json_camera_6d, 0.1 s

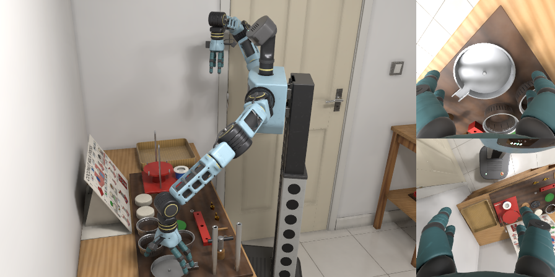R 41 -336 1859, -1 92 40, -13 40 -91, 112, tips 19 -66 131, 19 66 131, -19 66 131, -19 -66 131. L -132 412 1325, -1 92 40, -86 -21 47, 112, tips 18 81 122, 19 -80 122, -19 -80 122, -19 80 122. Base. Camera 967, 1 -92 -40
{"right": {"position": [0.041, -0.336, 1.859], "rotation": [0.992, 0.059, -0.116, -0.130, 0.398, -0.908], "gripper": 0.112, "thumb": [0.019, -0.066, 0.131], "index": [0.019, 0.066, 0.131], "middle": [-0.019, 0.066, 0.131], "ring": [-0.019, -0.066, 0.131]}, "left": {"position": [-0.132, 0.412, 1.325], "rotation": [-0.513, 0.337, -0.790, -0.859, -0.212, 0.467], "gripper": 0.112, "thumb": [0.018, 0.081, 0.122], "index": [0.019, -0.080, 0.122], "middle": [-0.019, -0.080, 0.122], "ring": [-0.019, 0.080, 0.122]}, "base": [0.000, 0.000, 0.000]}

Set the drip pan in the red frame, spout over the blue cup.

{"right": {"position": [0.040, -0.333, 1.860], "rotation": [0.992, 0.058, -0.116, -0.130, 0.397, -0.909], "gripper": 0.112, "thumb": [0.019, -0.066, 0.131], "index": [0.019, 0.066, 0.131], "middle": [-0.019, 0.066, 0.131], "ring": [-0.019, -0.066, 0.131]}, "left": {"position": [-0.132, 0.414, 1.326], "rotation": [-0.512, 0.337, -0.790, -0.859, -0.211, 0.467], "gripper": 0.112, "thumb": [0.018, 0.080, 0.121], "index": [0.019, -0.080, 0.122], "middle": [-0.019, -0.080, 0.122], "ring": [-0.019, 0.080, 0.122]}, "base": [0.000, 0.000, 0.000]}
